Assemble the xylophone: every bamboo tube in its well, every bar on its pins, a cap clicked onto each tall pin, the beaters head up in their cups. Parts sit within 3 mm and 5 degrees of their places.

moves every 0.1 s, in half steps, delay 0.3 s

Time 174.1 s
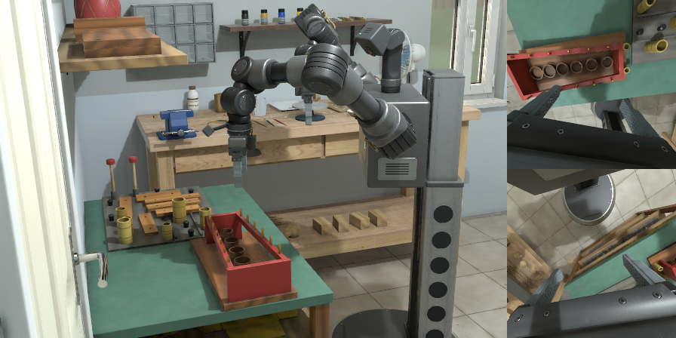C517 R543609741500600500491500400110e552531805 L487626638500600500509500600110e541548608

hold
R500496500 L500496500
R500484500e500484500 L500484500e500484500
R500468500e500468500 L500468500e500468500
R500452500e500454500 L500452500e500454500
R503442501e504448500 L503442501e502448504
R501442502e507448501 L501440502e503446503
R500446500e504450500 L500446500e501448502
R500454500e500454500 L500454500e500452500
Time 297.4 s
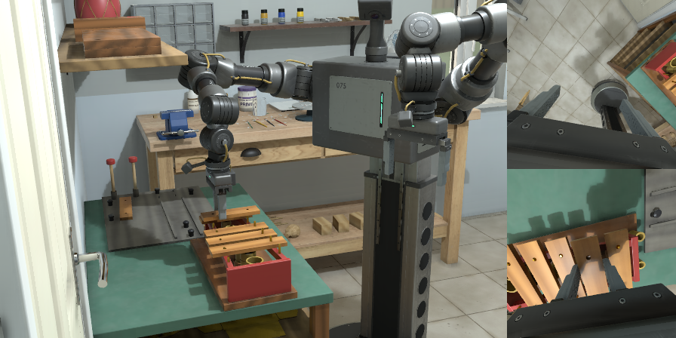C517 R472651634500600500471500596041e456557688 L580597542500600500428500570110e637519566

R501522502
R500520500
R500512500
hold
hold
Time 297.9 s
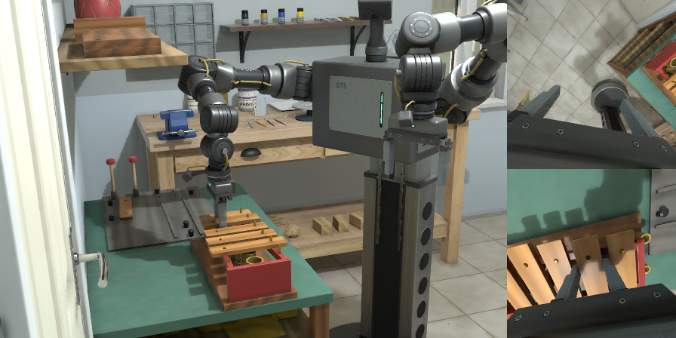C517 R472657634500600500471500596041e456561687 L580597542500600500428500570110e637519566

R500504500501500502510
R500504500500500500505
hold
hold
hold
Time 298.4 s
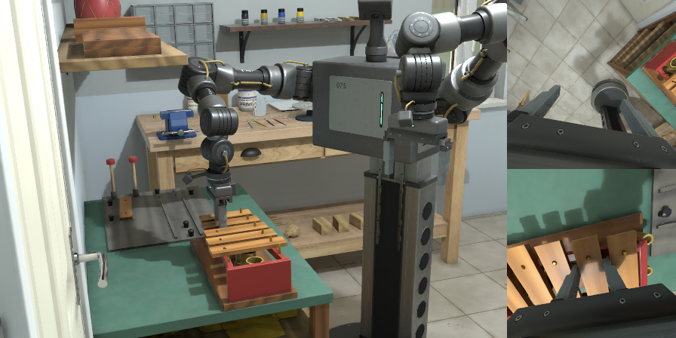C517 R472659634500600500470500596042e456562687 L580597542500600500428500570110e637519566

R501498502
hold
hold
hold
hold
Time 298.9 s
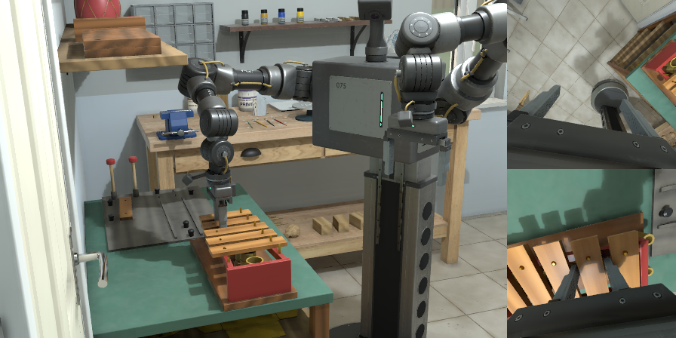C517 R472659634500600500471500596046e456562687 L580597542500600500428500570110e637519566

hold
R500484500
R498472501
R492462508501504502500
R485466517501508502514
R467472535501518502500
R451480553500526500500
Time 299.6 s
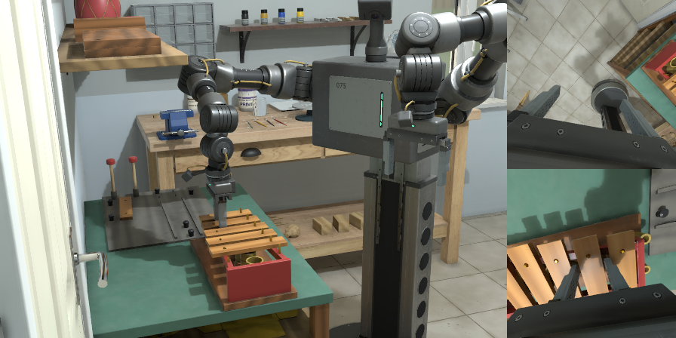C517 R472656635500600500471500596046e456561688 L580597542500600500428500570110e637519566

R433486569499534503500e468490578
R424492579499538503500e470490584
R420498585502542504500
R420502585502542504500
R420506583502542504500
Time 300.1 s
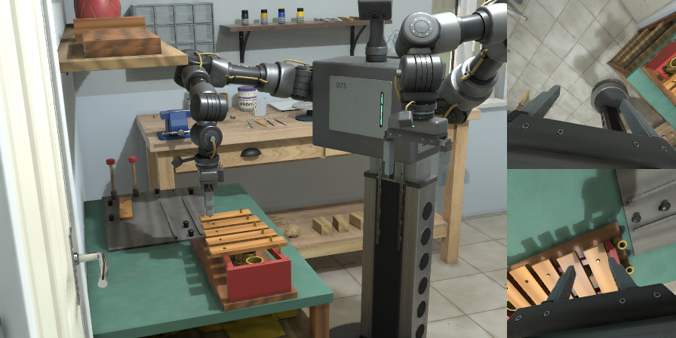C517 R462650645498600500489500599060e452557698 L580597542500600500428500570110e637519566

R420512583500542504500
R420516585502542504500
R420520585502542504500e490514569
R420520585502542504500
R420522583502542504500
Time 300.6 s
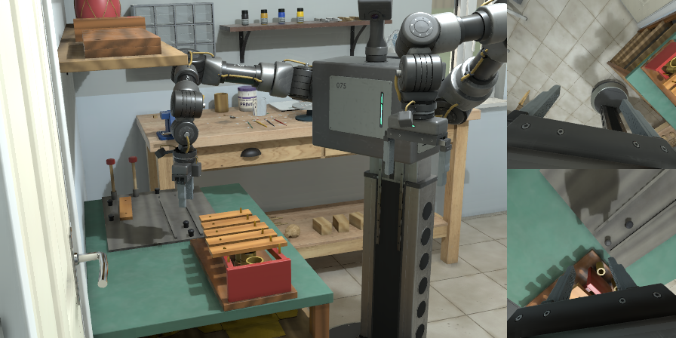C517 R443652665496600501523500597060e446558718 L580597542500600500428500570110e637519566

R420524585502542504500
R420526585502542504500
R420526585502542504500
R422528584503542503500e500518530
R420528585503542503500e500518526
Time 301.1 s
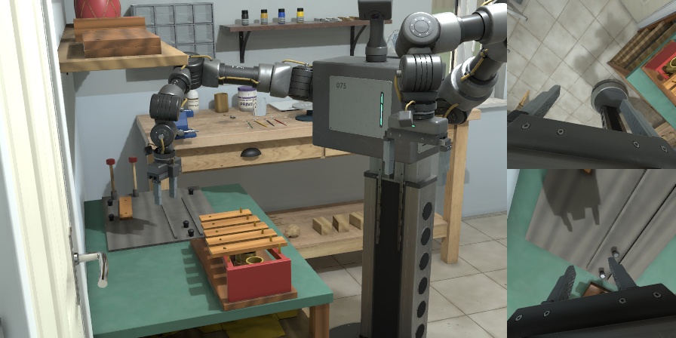C517 R424657685494600504555500584060e444563734 L580597542500600500428500570110e637519566

R422526582503542503500e500516515
R422526584503542503500
R420526585503542503500
R422526582503542503500
R422526582503540503500
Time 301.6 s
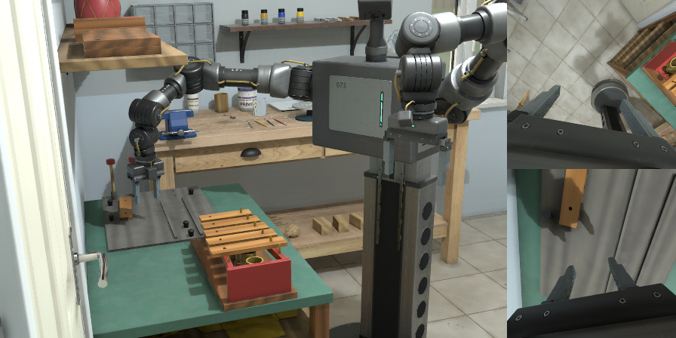C517 R406663705495600508580499560060e444568742 L580597542500600500428500570110e637519565

R428524577503538503500
R439522566503532501500
R456520546503524501500
R471518529501516502500
R486514514501508502500
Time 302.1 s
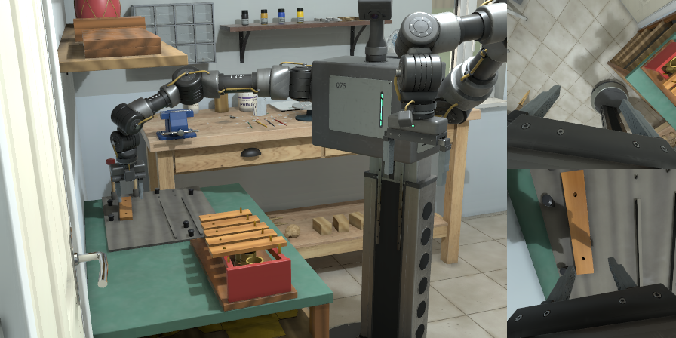C517 R389669724497599512595499531060e444575739 L580597542500600500428500570110e637519566

R494512507
hold
hold
hold
R498510501501500502500
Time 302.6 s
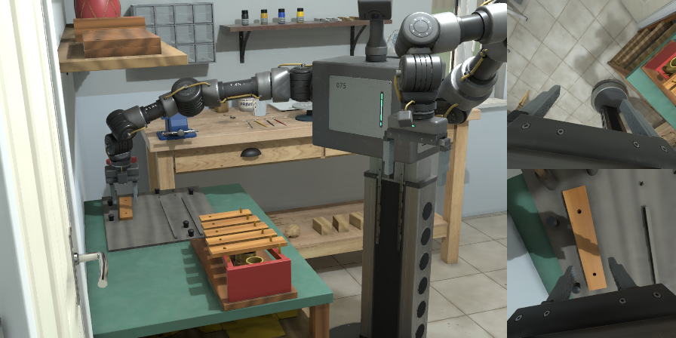C517 R384673730498599513598499522060e444584730 L580597542500600500428500570110e637519566

R496522502502500504500
R496534502
R498538501
R500534500
R500530500
R500518500
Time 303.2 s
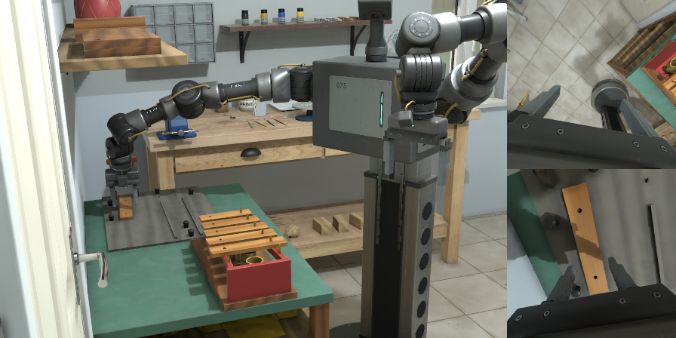C517 R383676730496599513598501522060e444586729 L580597542500600500428500570110e637519566

R500508500
hold
R500500500500500500474
hold
hold
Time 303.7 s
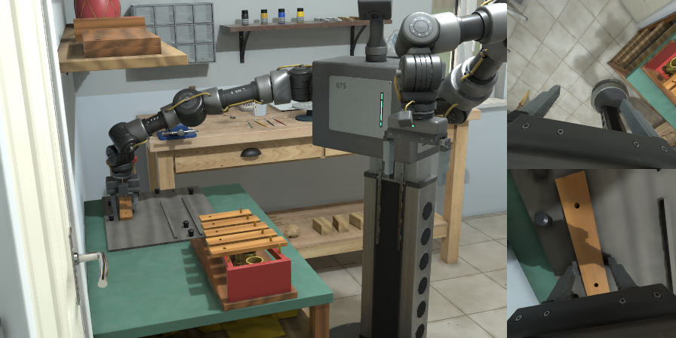C517 R383683730496599513598501522060e445592727 L580597542500600500428500570110e637519566

hold
hold
hold
R502500499500500500492
hold
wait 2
